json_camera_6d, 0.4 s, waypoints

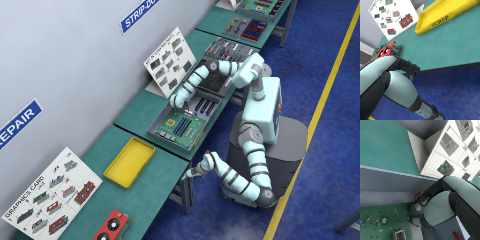R -40 -81 1908, 6 59 81, -23 -78 58, 11, tips 13 23 104, 13 56 105, 5 36 63. L 64 305 1511, 6 59 80, 98 -18 6, 81, tips 13 10 103, 18 -89 104, 3 -90 105. Base. Camera 1511, -6 -59 -80
{"right": {"position": [-0.040, -0.081, 1.908], "rotation": [-0.972, 0.219, -0.082, -0.225, -0.780, 0.585], "gripper": 0.011, "thumb": [0.013, 0.023, 0.104], "index": [0.013, 0.056, 0.105], "middle": [0.005, 0.036, 0.063]}, "left": {"position": [0.064, 0.305, 1.511], "rotation": [-0.183, -0.783, 0.594, 0.981, -0.185, 0.058], "gripper": 0.081, "thumb": [0.013, 0.010, 0.103], "index": [0.018, -0.089, 0.104], "middle": [0.003, -0.090, 0.105]}, "base": [0.000, 0.000, 0.000]}

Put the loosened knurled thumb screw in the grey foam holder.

{"right": {"position": [-0.040, -0.080, 1.908], "rotation": [-0.972, 0.219, -0.082, -0.225, -0.779, 0.586], "gripper": 0.000, "thumb": [0.013, 0.032, 0.105], "index": [0.013, 0.051, 0.106], "middle": [0.005, 0.036, 0.062]}, "left": {"position": [0.063, 0.305, 1.511], "rotation": [-0.183, -0.782, 0.596, 0.981, -0.185, 0.058], "gripper": 0.081, "thumb": [0.013, 0.010, 0.103], "index": [0.018, -0.089, 0.104], "middle": [0.003, -0.090, 0.105]}, "base": [0.000, 0.000, 0.000]}
